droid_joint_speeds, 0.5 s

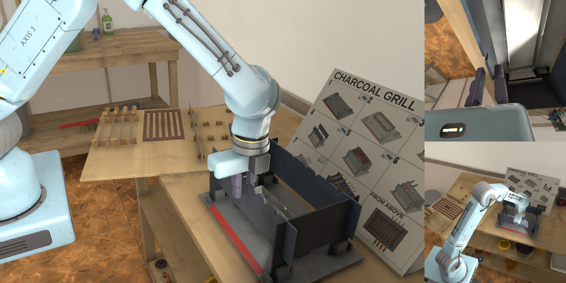R joints 26 37 -10 98 -6 54 36, 507 -287 121, 0 0 -100, 100 0 0, 18. Torso joints 425. Base. Camera 209 -739 510, 39 79 -47, 90 -44 1

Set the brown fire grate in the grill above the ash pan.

[-0.11, -0.17, -0.04, -0.02, -0.09, 0.23, 0.05, 0.75, 0.000, 0.000, 0.000, 0.000]
